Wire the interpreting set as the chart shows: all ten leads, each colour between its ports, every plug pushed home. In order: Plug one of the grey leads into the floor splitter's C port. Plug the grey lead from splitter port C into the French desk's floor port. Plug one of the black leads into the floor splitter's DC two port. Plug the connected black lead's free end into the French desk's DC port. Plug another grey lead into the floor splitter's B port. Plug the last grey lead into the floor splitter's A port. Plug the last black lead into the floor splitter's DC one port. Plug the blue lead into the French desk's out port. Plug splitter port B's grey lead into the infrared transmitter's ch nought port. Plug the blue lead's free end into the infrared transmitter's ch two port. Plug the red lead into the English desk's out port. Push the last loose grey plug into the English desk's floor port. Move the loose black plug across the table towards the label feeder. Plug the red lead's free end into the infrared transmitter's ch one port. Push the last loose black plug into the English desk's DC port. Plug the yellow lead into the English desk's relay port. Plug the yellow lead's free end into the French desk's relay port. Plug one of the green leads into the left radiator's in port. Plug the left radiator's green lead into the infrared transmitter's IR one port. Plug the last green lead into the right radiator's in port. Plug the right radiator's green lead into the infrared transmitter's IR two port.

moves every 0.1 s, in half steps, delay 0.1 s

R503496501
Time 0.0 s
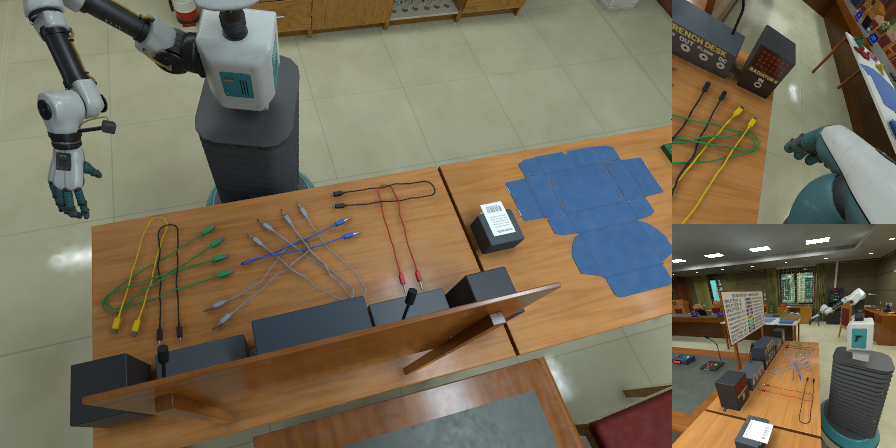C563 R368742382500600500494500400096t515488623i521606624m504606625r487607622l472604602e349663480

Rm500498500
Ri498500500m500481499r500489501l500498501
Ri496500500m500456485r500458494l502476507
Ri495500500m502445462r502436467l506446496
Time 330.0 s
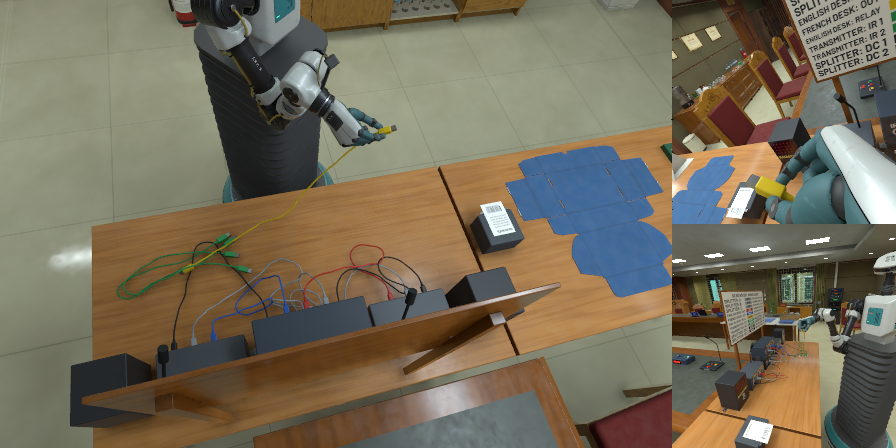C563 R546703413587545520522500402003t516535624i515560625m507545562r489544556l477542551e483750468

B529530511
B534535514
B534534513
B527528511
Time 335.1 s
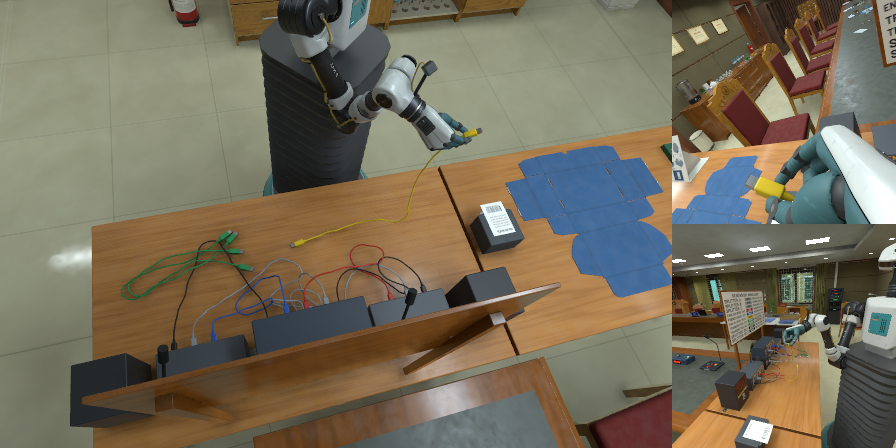C563 R598707413586547519520502402003t517534624i517560625m507545562r489544556l477542551e530752468

R453566452506538511500
R452566449505540513500t503517494i502483493
R452570449505540513500t503515495i501485494
R454568450505540513500t503518493i502482492
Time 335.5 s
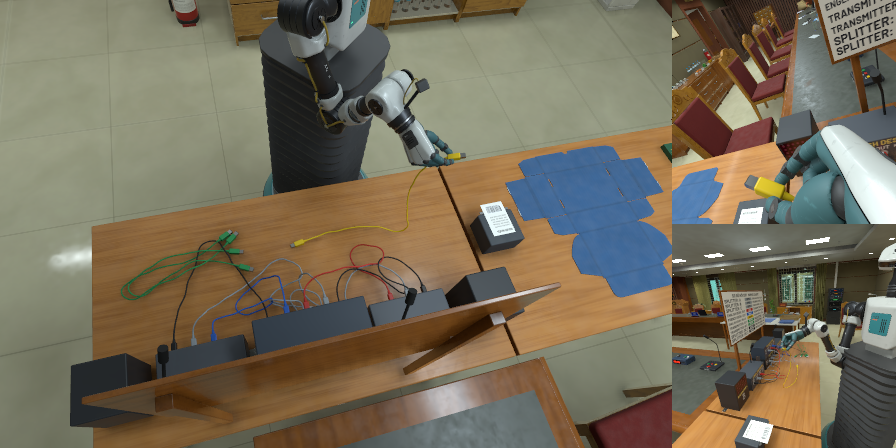C563 R589720403585553500496506400003t517534624i517560625m507545562r489544556l477542551e520756470

R454570450507540512500t503521492i503479491
R453568448507542512500t503524490i504477489
R453568448507540512500t503527489i505474488
R455568447505540513500t503530487i504471485
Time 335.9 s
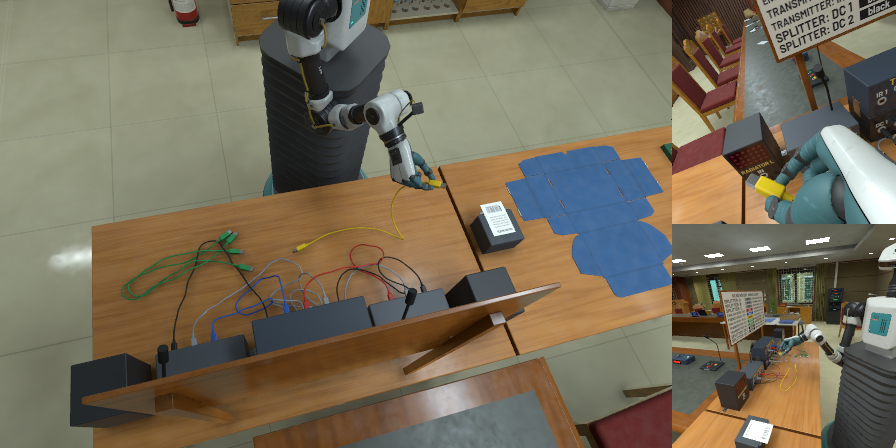C563 R579735390577560479467509406002t517535624i519559625m507545562r489544556l477542551e511758470

R455570447505540513500t504526489i502473487
R455570447505542513500t505528487i504472486
R453570448507542512500t505530486
R455568447507542512500
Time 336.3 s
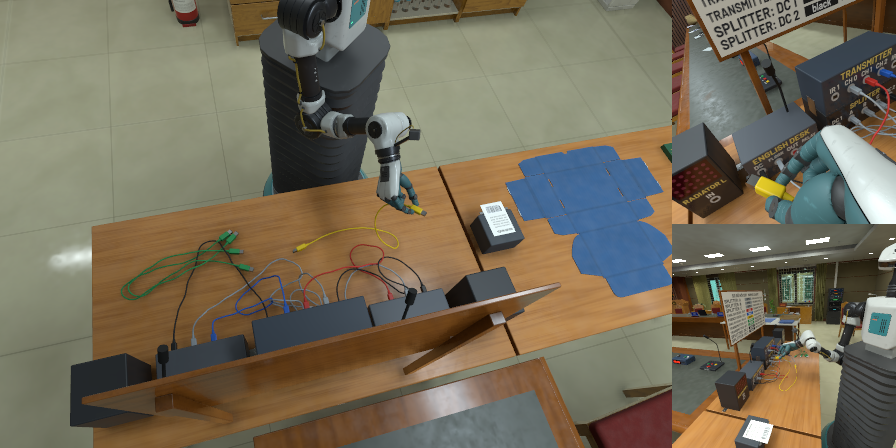C563 R571747380566566464446509416002t518535624i516559625m507545562r489544556l477542551e506759466

R454568445507540512500t502526489i505474488
R456568444505540513500t502527488i505472487
R454568445505540513500t502526489i505474488l501500500
R457568446507540512500t502522491i504478490
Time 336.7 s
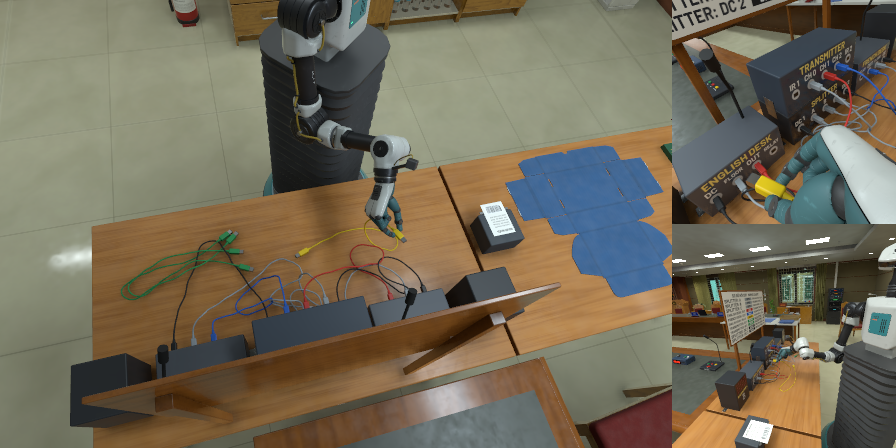C563 R562761369549573452425507434002t518535624i516560625m507545562r489544556l477542551e504757459

R455568447507542512500t502520492i504479491
R459568445506540511500t502522492i503477490
R462568443504536511500t503525490i501474487
R472566440503530510500t504528488i502471485
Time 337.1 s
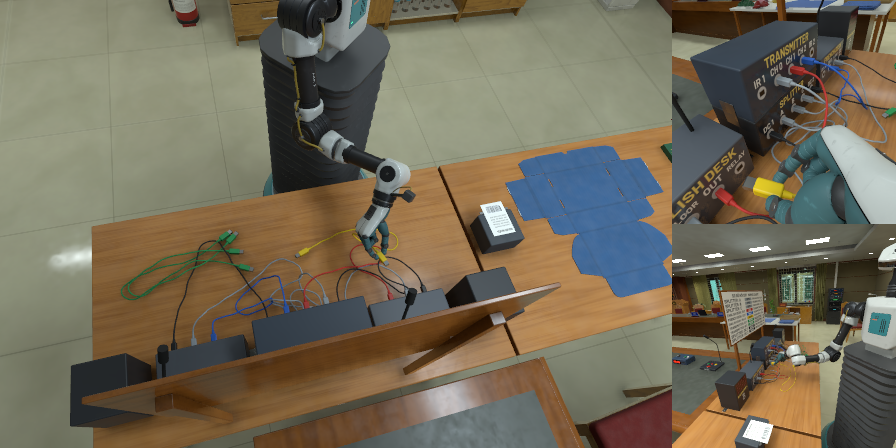C563 R553775358530578445410503456002t517535624i519560625m507545562r489544556l478542551e507754451

R489558442503520505500t505529487i504471485
R502550446
R508544457501502502500
R508544468
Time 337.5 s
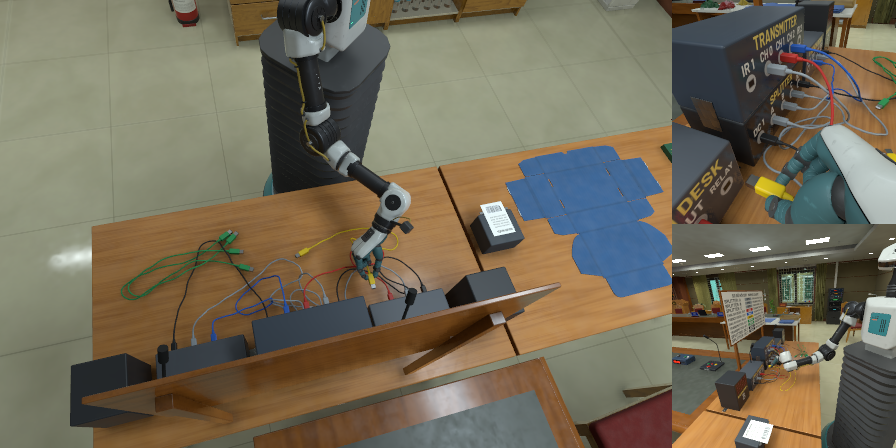C563 R550788346521579443406500467002t518535624i516559625m507545562r489544556l478542551e514750444

R506540481
R504534491t502529487
R501520497
Rt500522491i504478490
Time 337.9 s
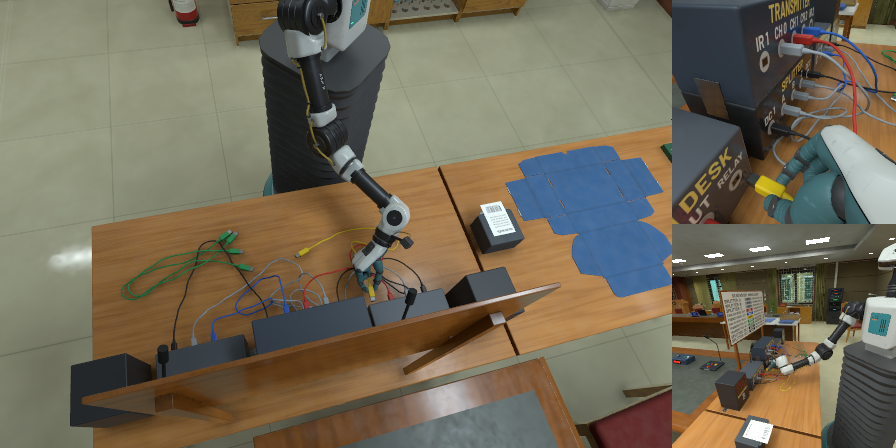C563 R551795343520580443406500466002t518535624i516559625m507545562r489544556l478542551e517748442

Rt500514495i503485494m500501500l500500499
Rt499512496i501487495
Rt501513496i499486495
Rt502513496l501500500
